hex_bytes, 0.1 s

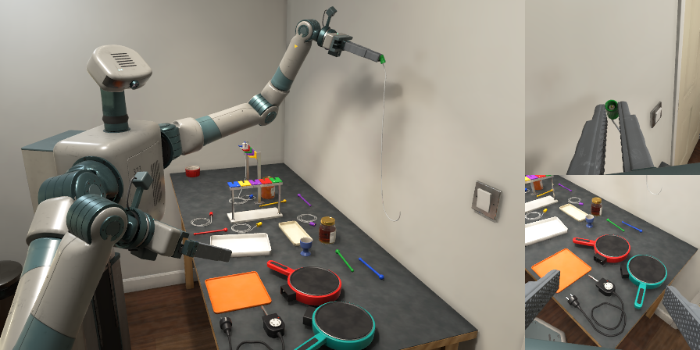R -129 417 752, 48 54 69, 81 2 -58, 128. L 368 81 1376, 82 31 -49, -52 1 -86, 15. Base. Camera 836, 0 33 94, 100 0 0

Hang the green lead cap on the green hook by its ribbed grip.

800800800800800800000800800800800800800EC77FF7FA8B3
